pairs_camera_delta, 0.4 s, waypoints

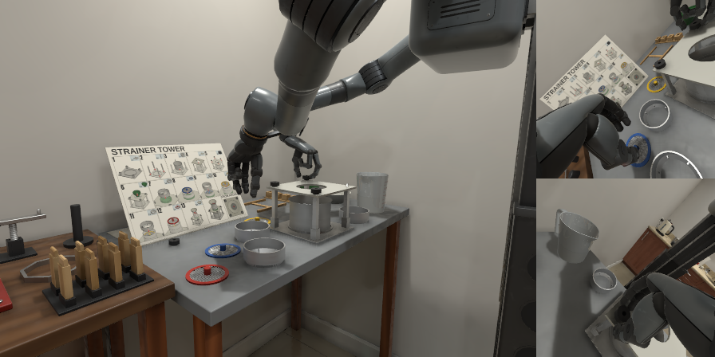R 132 -16 1079, 1 99 15, 88 7 -47, 35, tips 17 21 123, 26 73 124, 6 72 124, -13 40 67. L -51 28 780, 0 99 13, 53 11 -84, 38, tips 17 -19 124, 26 -74 124, 6 -74 124, -13 -40 66. Base. Camera 312, 0 -99 -15

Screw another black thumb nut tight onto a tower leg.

R: position x=+2 y=+2 z=+0 rotation rx=+0.0 ry=+1.0 rz=+0.1 grip=-11 thumb thumb_x=+0 thumb_y=+5 thumb_z=+0 index index_x=+0 index_y=-6 index_z=+0 middle middle_x=+0 middle_y=-7 middle_z=+0 ring ring_x=+0 ring_y=+0 ring_z=+0 | L: position x=+0 y=+0 z=+0 thumb thumb_x=+0 thumb_y=+0 thumb_z=+0 index index_x=+0 index_y=+0 index_z=+0 middle middle_x=+0 middle_y=+0 middle_z=+0 ring ring_x=+0 ring_y=+0 ring_z=+0 | base forward=+0 left=+0 turn_left=+0.0
